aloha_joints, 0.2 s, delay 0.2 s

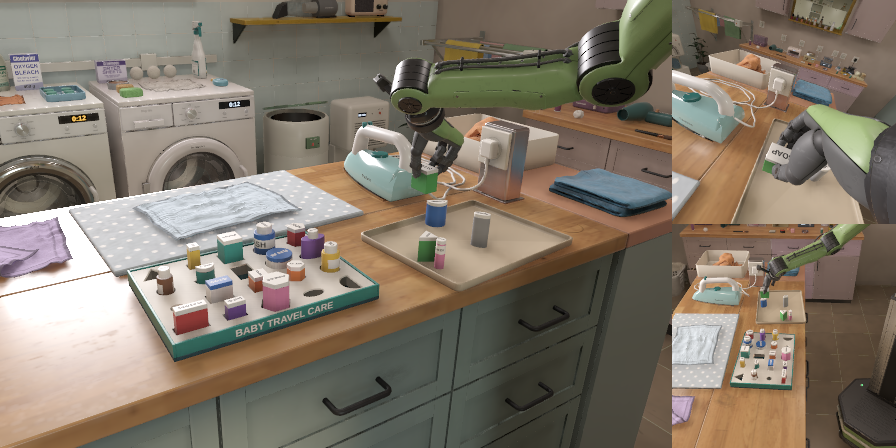R joints 9 42 69 -95 134, 370 -613 136, 19 -28 -94, -78 -63 3, 24, tips 15 27 124, 24 65 125, 6 66 125, -11 43 56. Torso joints 928. Base. Camera 418 459 467, 10 -92 -39, -99 -12 2
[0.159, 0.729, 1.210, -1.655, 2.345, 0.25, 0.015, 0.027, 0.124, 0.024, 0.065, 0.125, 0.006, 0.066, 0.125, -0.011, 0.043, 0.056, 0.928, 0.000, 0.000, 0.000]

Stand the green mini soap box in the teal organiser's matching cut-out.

[0.156, 0.729, 1.218, -1.662, 2.347, 0.10, 0.016, 0.038, 0.122, 0.023, 0.059, 0.124, 0.006, 0.061, 0.123, -0.011, 0.043, 0.056, 0.928, 0.060, 0.007, 0.225]
